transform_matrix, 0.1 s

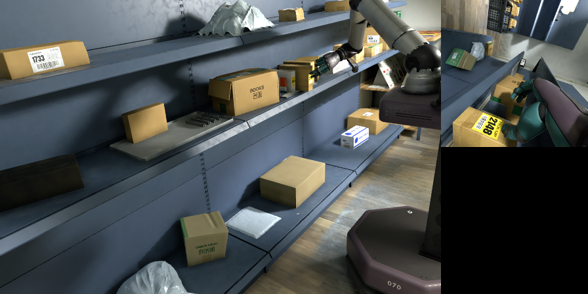R 570 -162 896, 84 33 -42, -37 93 0, 52, tips 15 13 124, 24 80 125, 6 81 125, -10 40 66, -21 39 59. Base. Camera -264 1368 1258, 65 -65 -39, -73 -67 -10
matrix: -0.393 -0.366 0.844 0.570 -0.153 0.931 0.333 -0.162 -0.907 0.002 -0.421 0.896; gripper: 0.052; thumb: 0.015 0.013 0.124; index: 0.024 0.080 0.125; middle: 0.006 0.081 0.125; ring: -0.010 0.040 0.066; little: -0.021 0.039 0.059
base: 0.000 0.000 0.000

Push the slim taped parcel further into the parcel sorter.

matrix: -0.393 -0.366 0.844 0.587 -0.152 0.931 0.333 -0.159 -0.907 0.002 -0.421 0.896; middle: 0.006 0.080 0.125
